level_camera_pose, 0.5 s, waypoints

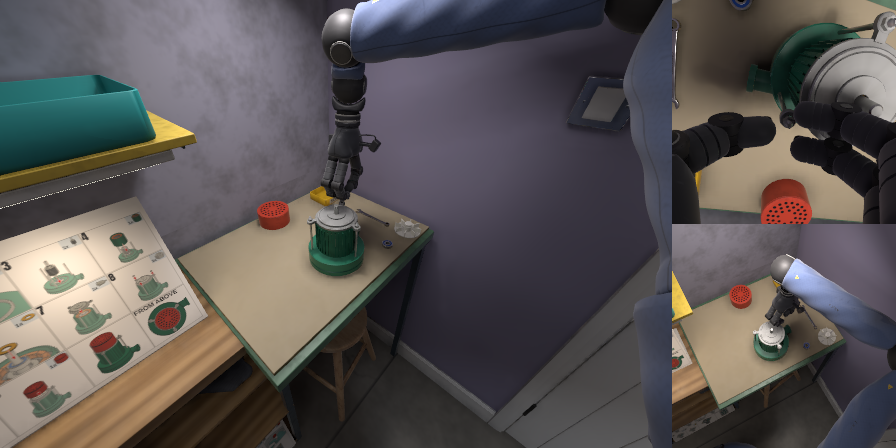R 22 357 616, -3 99 -11, -53 -10 -84, 12, tips 0 -18 159, 15 17 160, -15 16 160. Base. Head -8 36. Camera 534, 0 60 80, 100 0 0
R506589404497599489447490416012t500500500i500500500m500500500 B500500500 E500500

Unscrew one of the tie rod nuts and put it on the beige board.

R506590404497599487400496495012i500499500
